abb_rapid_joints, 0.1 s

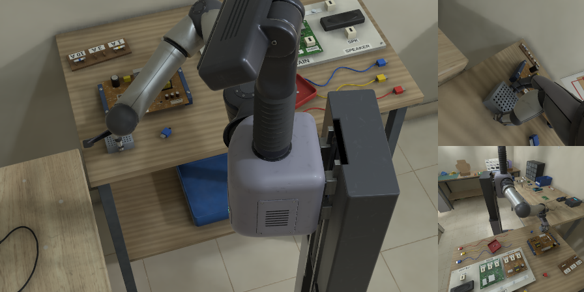R joints 82 80 70 123 42 90 -50, 380 -346 20, 0 0 -100, 23 -97 0, 45, tips 13 8 105, 20 66 105, 5 66 105, -8 34 54. Torso joints 825. Base. Camera 161 721 1365, -2 -61 -80, -100 5 -2
MoveAbsJ [81.6,79.9,69.8,123.0,42.2,90.0,-50.5], vmax, fine, tool0;
g_MoveTo 45.4;
Set_thumb [12.7,8.4,104.6];
Set_index [19.7,66.4,105.0];
Set_middle [5.2,66.5,104.9];
Set_ring [-8.5,34.1,54.1];
Set_torso [825.4];
Set_base [0.0,0.0,0.0];

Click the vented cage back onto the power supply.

MoveAbsJ [83.9,81.6,71.2,125.2,44.0,92.5,-52.5], vmax, fine, tool0;
g_MoveTo 29.7;
Set_thumb [13.7,31.4,100.6];
Set_index [18.7,54.4,103.0];
Set_middle [5.2,54.5,101.9];
Set_ring [-8.5,34.1,52.1];
